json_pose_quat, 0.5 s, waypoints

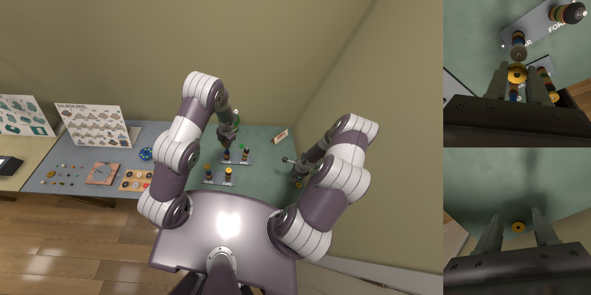R 385 -341 85, 0 -5 -100, 98 -18 1, 49. L 454 72 209, 1 0 -100, -57 -82 -1, 31. Base. Camera 11 11 915, 51 10 -86, 18 -98 0
{"right": {"position": [0.385, -0.341, 0.085], "rotation": [0.017, 0.766, 0.642, -0.015], "gripper": 0.049}, "left": {"position": [0.454, 0.072, 0.209], "rotation": [0.002, -0.955, 0.296, -0.004], "gripper": 0.031}, "base": [0.000, 0.000, 0.000]}

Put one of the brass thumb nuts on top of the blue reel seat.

{"right": {"position": [0.366, -0.409, 0.061], "rotation": [0.078, 0.702, 0.705, -0.069]}, "left": {"position": [0.453, 0.071, 0.210], "gripper": 0.028}}
